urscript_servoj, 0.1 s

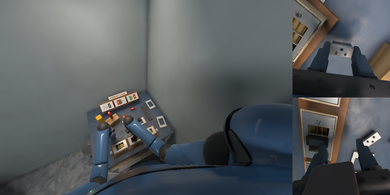R joints -33 9 84 0 -93 -88, 427 11 82, 0 0 -100, 85 52 0, 62. L joints -5 1 91 0 -91 -44, 439 184 61, 0 0 -100, 76 65 0, 46. Torso joints 831. Base. Camera 103 -22 932, 60 -18 -78, -28 -96 0
servoj([-0.5771, 0.1615, 1.4686, 0.0031, -1.6286, -1.5407]) # right
rq_move(88) # right
servoj([-0.0885, 0.0117, 1.5860, -0.0017, -1.5962, -0.7749]) # left
rq_move(131) # left
set_torso([0.831])
set_base([0.000, 0.000, 0.0000])

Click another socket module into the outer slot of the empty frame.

servoj([-0.5484, 0.2763, 1.2804, 0.0033, -1.5561, -1.8315]) # right
servoj([-0.0968, -0.0084, 1.6332, -0.0021, -1.6236, -0.4875]) # left
rq_move(155) # left
